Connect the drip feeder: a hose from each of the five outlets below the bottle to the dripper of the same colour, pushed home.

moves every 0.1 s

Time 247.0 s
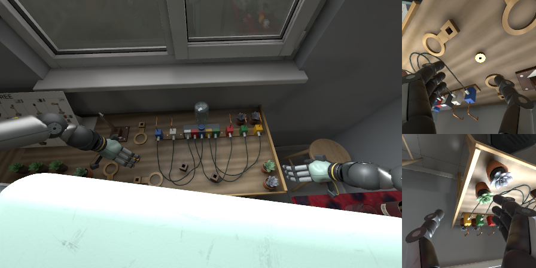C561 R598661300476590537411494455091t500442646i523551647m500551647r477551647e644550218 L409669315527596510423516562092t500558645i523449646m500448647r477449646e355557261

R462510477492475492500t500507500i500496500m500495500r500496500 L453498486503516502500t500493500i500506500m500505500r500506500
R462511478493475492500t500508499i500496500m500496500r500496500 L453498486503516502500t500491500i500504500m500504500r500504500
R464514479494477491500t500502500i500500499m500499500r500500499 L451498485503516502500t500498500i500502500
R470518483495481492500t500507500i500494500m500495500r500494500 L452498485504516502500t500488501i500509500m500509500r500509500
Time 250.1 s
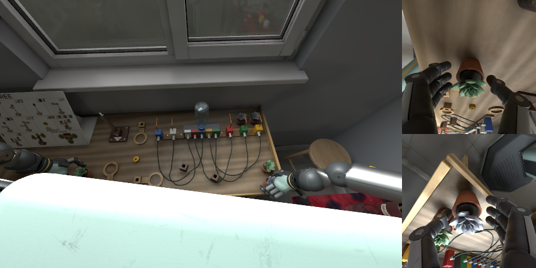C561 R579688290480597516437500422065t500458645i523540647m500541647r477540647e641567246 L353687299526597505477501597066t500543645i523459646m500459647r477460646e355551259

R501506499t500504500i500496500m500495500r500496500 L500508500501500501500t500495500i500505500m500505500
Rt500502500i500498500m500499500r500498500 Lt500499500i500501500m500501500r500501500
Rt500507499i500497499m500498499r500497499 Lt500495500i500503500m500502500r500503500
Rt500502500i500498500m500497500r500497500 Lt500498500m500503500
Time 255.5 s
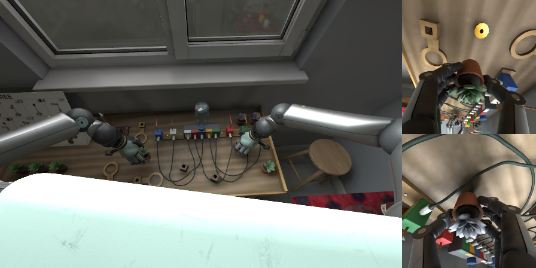C561 R547685336476597510460499408047t500465645i523524647m500530646r477516646e616577289 L428674318525597506478500597047t500534645i523480646m500469646r477475647e361578265

R502515497 L552499511
R501507498 L551499512
L551499513
L550499513e533523535
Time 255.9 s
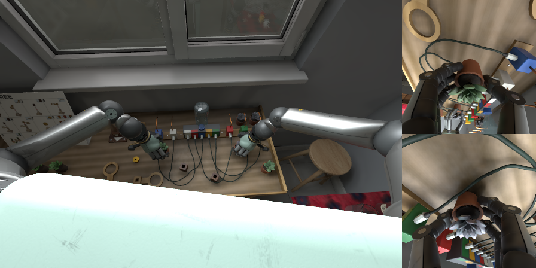C561 R547689336476597510460500409047t500465645i523524647m500530646r477516646e614579289 L453674325525597505478500597047t500534645i523480646m500469646r477475647e374595277

L550501511e532511540
L544508510e531512532
Re498498503 L535517508e529517518
L520525504
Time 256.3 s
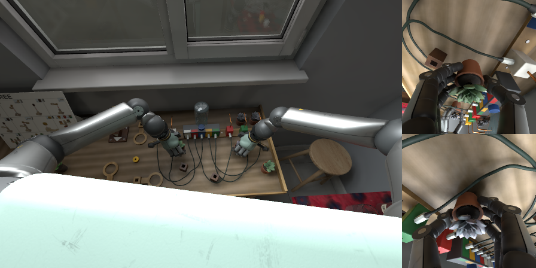C561 R547688336476597510460500409047t500465645i523524647m500530646r477516646e614579289 L469678329525597505478500597047t500534645i523480646m500469646r477475647e387601289

L506528501
L500524498
L499515498
L499507499
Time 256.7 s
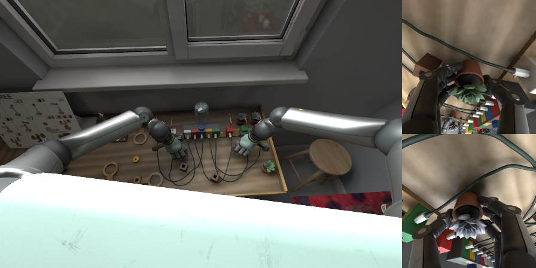C561 R547688336476597510460500409047t500465645i523524647m500530646r477516646e614578289 L470689330525597505478500597047t500534645i523480646m500469646r477475647e391605288

hold
L500499499
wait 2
R500500499 L500500499
L500501499
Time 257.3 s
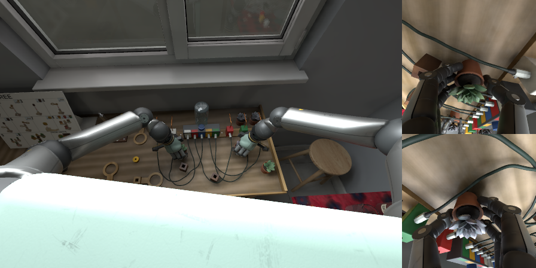C561 R547689336476597510460500409047t500465645i523524647m500530646r477516646e614579289 L470689330525597506478500597047t500534645i523480646m500469646r477475647e390605288

L500501499
Li500505499m500506499r500507498
hold
hold
R500500499
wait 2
Rt500506499i500497499m500497500r500497499 Lt500495499i500502499m500503499r500503499
Rt500501500i500500501m500500501r500499500 Lt500499500i500501500m500501500r500501500
Rt500499500i500501500m500501500r500501500 Lt500501500i500499500m500499500r500499500
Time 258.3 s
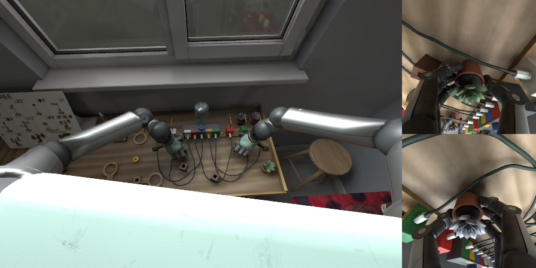C561 R547689336476597510460500409049t500464645i523525647m500531647r477516647e614579289 L470690330525597505478500597049t500535645i523480646m500468646r477475646e390605288

Ri500501500r500501500 Li500499500m500499500
Rt500499500i500501500m500501500r500501500 L500500500t500501500i500498500m500498500r500499500
Rt500499500i500502500m500502500r500502500 Lt500501500i500498500r500498500
Rt500495500i500505500m500505500r500506500 Lt500505500i500494500m500495500r500494500
Rt500490500i500512500m500509500r500515500 Lt500508500i500487500m500492500r500487500
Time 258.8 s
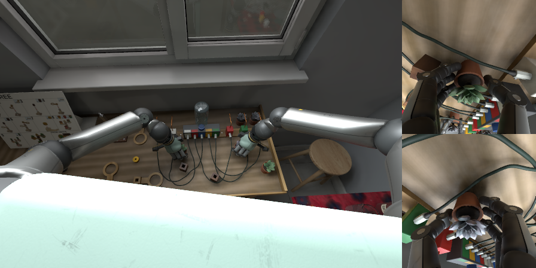C561 R547689336476597510460500409052t500463645i523527647m500532647r477519647e614579289 L470690330525597506478500597052t500536645i523477647m500466646r477472647e391605288

Rt500489500i500515500m500511500r500519500 Lt500511500i500482500m500489500r500485500
Rt500491500i500513500m500510500r500520500 Li500483500r500488500
Rt500495500m500505500r500514500 Lt500505500m500495500
Rt500499500 Lt500501500m500499500
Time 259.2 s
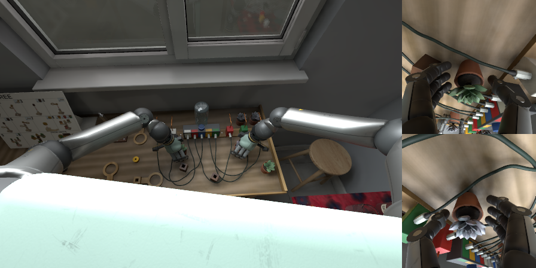C561 R547689336476597510460500409073t500453645i523541647m500543647r477540647e614579289 L470690330525597506478500597072t500546645i523458647m500456646r477458647e391605288

R500495499t500501500 L500495499t500499500
R500488500t500502500 L500487499
R500479500t500503500 L500478499
R500470500 L499470499
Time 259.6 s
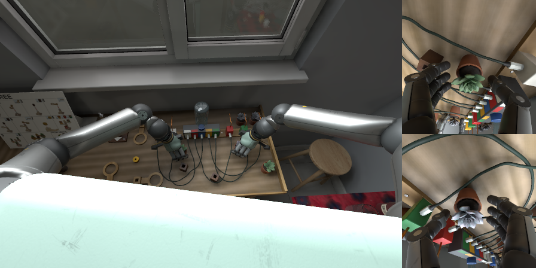C561 R547684336476597510459500409072t500454645i523542647m500543647r477542647e616576289 L470685330525597506478500597071t500545645i523457647m500456646r477458647e390604289

R502462498 L498463498e493483512
R505458495500499500500 L496456497500499500500e488470518
R514464488500497500500t500497500i500504500m500503500r500504500 L487459493500495499500e477460513
R526479477500495500500t500497500 L473468488499489497500e465460494
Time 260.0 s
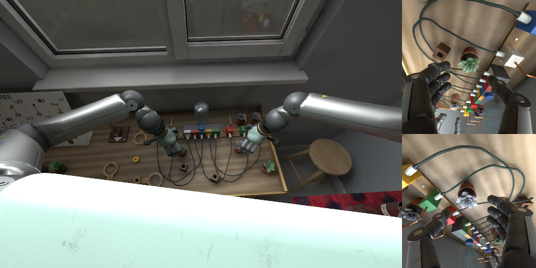C561 R552667332476596510462500407072t500454645i523544647m500544647r477544647e622568285 L466666328526596508472500596071t500545645i523457647m500456646r477457647e383592293

R534494468500494500500 L463478483499486495500e459467473
R536502466500493500500 L460485481499485495500e459472461
R535507467500493500500 L459490481500484495500
R534510469500493500500 L459491483501484495500
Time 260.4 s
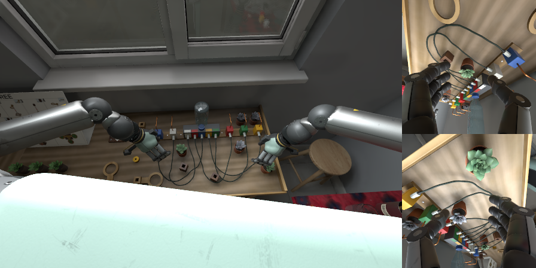C561 R567669319475597508472501404075t500453645i523546647m500546647r477546647e633564271 L449660321530594515450503587071t500545645i523457647m500456646r477457647e366578279

R531512472499494500500 L459491483501484494500
R526510477499495500500 L461491483501484494500
R521508481500496500500 L464492484501485495500
R515507485 L468493487501487496500
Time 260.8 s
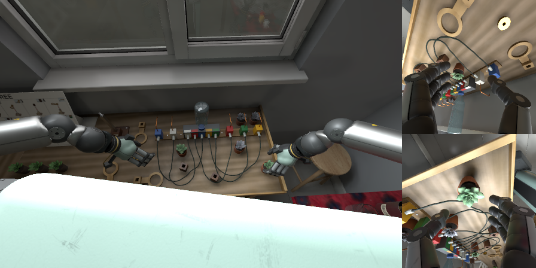C561 R578673310474597506478500402075t500453645i523546647m500546647r477546647e638564259 L433656315533592524432506573071t500545645i523457647m500456646r477457647e355555262

R508504491500499500500 L476494490501491497500
L482496492501493498500
L489497495
L495499497500498499500
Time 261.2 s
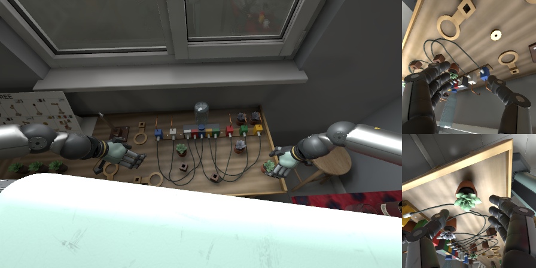C561 R579674309475597506479500402075t500453645i523546647m500546647r477546647e639563257 L426654312533590528426506567071t500545645i523457647m500456646r477457647e354543256

hold
hold
hold
R501506500
R500514501500499500500 L500499499
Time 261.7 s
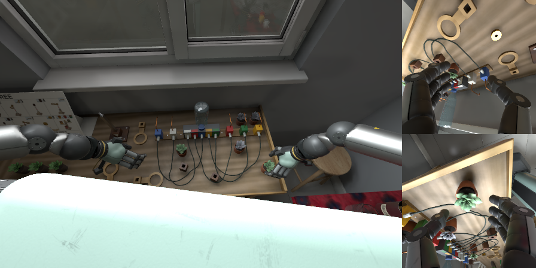C561 R579674309475597506479500402075t500453645i523546647m500546647r477546647e639564258 L426655312533590528426507566071t500545645i523457647m500456646r477457647e354543256

R500520500
R500522500t500502500i500499500m500498500r500499500e494509511
R500522499t500505500i500496500m500495500r500495500e494508511
R500519499i500492500r500492500
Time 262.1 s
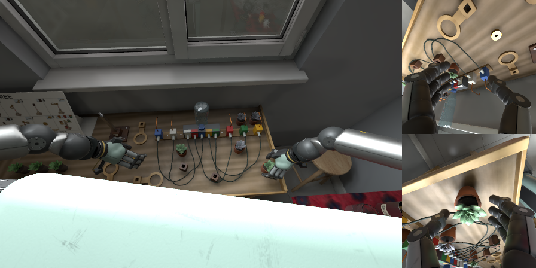C561 R579684309475597505480500402073t500454645i523545647m500545647r477545647e637567262 L426654312533590527426507566071t500545645i523457647m500456646r477457647e354543256

R500516498t500505500i500496500m500495500r500495500
R501512498t500505500i500495500m500495500r500495500
R500506499t500505500i500496500m500495500r500496500
Rt500505500m500496500
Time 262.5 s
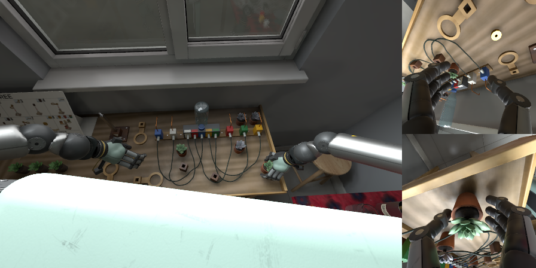C561 R579690309475597505480500402062t500459645i523539647m500539647r477539647e635570263 L426654312533590528426507566071t500545645i523457647m500456646r477457647e354543256

Rt500503500i500498500m500498500
Rt500501500i500499500
Rt500503500i500496500m500496500r500496500
Rt500505500i500495500m500495500r500495500
Ri500495500m500495500r500495500
